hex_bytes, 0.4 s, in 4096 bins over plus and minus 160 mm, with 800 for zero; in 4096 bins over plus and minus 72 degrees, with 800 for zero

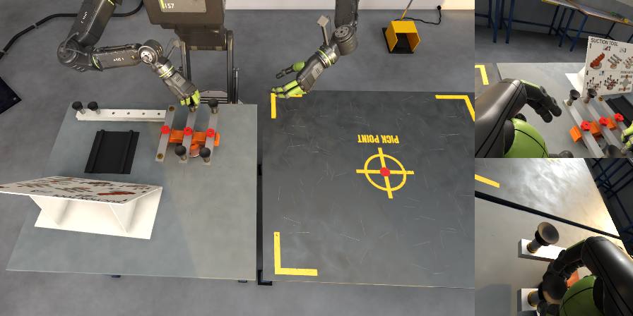R -197 830 659, 3 100 -3, 83 -4 -56, 20, tips 16 27 124, 24 62 125, 6 63 124, -10 43 56, -22 42 51. L 111 672 603, -80 57 17, 21 0 98, 44, tips 15 -17 124, 24 -76 125, 7 -76 125, -10 -40 66, -21 -39 60. Base. Camera 965, -2 89 45, 100 3 0

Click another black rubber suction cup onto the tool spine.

8097F97FD800800800BEB7ED6F783781F8AB82680589082E8008008008008008007FF7FB8018008008008A5800800800800800800800800800800800800800800800800800800
